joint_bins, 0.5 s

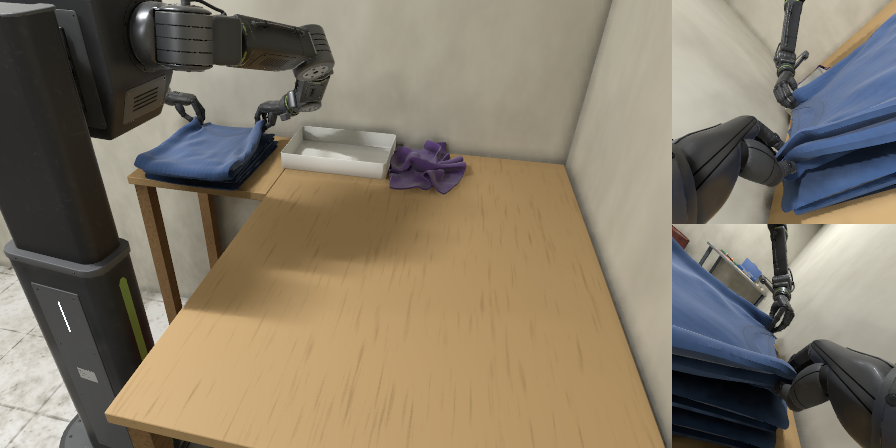R joints 78 25 -123 56 10 41 65, 590 -68 65, 8 40 -91, 19 89 41, 1, tips 14 39 101, 17 52 106, 4 52 106, -11 44 103, -24 46 91. L joints 79 40 -123 70 14 33 60, 572 148 64, 15 -38 -91, -34 85 -41, 1, tips 14 -34 103, 18 -48 107, 0 -46 106, -11 -39 102, -23 -40 91. Torso joints 775. Base. Camera -656 -724 612, 80 27 -54, 32 -95 0

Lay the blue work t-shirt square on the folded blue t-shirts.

127 123 129 118 129 129 132 0 128 128 128 128 128 128 128 128 128 128 128 128 128 128 128 128 124 128 120 129 131 132 0 128 128 128 128 128 128 128 128 128 128 128 128 128 128 128 128 128 128 128
